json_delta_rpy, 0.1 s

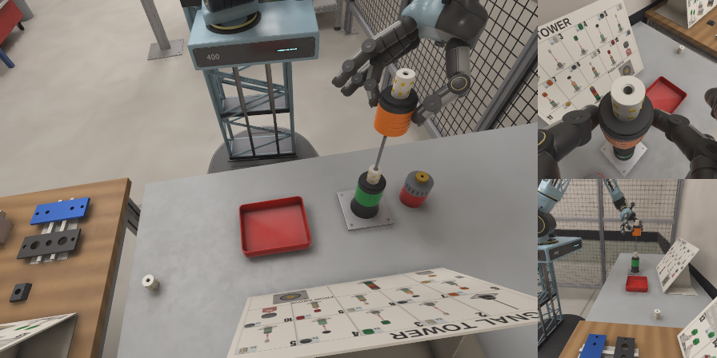R 549 316 329, 57 -51 -65, -67 -75 0, 52, tips 0 -41 176, 30 95 176, 0 34 178, -30 98 175. Camera 941 136 664, -60 -8 -80, 1 100 -10

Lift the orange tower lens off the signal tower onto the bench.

{"arm": {"position": {"x": -4.1, "y": 1.5, "z": -0.3}, "grip": 0.24}}
